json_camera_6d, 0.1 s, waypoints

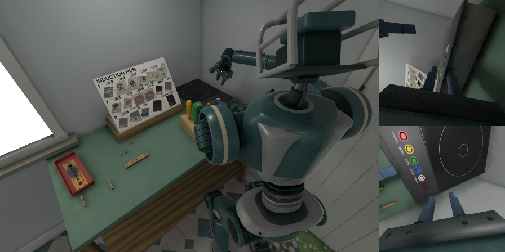R 194 -284 1162, -5 42 91, -60 -74 31, 35. L 190 -131 1151, -64 -50 59, 2 75 66, 26. Base. Camera 1488, -3 -74 -67
{"right": {"position": [0.194, -0.284, 1.162], "rotation": [-0.801, 0.528, -0.282, -0.597, -0.740, 0.308], "gripper": 0.035}, "left": {"position": [0.190, -0.131, 1.151], "rotation": [0.771, -0.436, 0.464, 0.024, 0.748, 0.663], "gripper": 0.026}, "base": [0.000, 0.000, 0.000]}

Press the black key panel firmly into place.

{"right": {"position": [0.181, -0.316, 1.117], "rotation": [-0.803, 0.522, -0.285, -0.593, -0.744, 0.308], "gripper": 0.051}, "left": {"position": [0.218, -0.114, 1.119], "rotation": [0.777, -0.430, 0.460, 0.019, 0.745, 0.666], "gripper": 0.050}, "base": [0.000, 0.000, -0.001]}
